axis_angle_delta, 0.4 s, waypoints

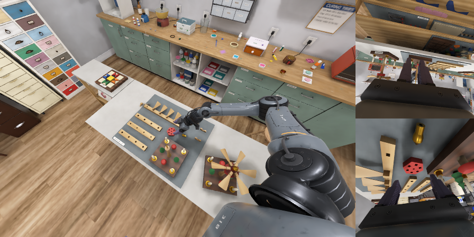R 490 -297 97, 44 42 -80, -69 73 0, 78. L 214 257 140, 19 -74 -64, 97 25 0, 20. Base. Camera 208 -47 864, 37 -35 -86, -69 -72 0

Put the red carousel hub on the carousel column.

right position: 2.5 2.3 -6.7; rotation: 0.63 -0.77 0.08 0.5
left position: 0.0 0.0 0.0
base: 0.0 0.0 0.0
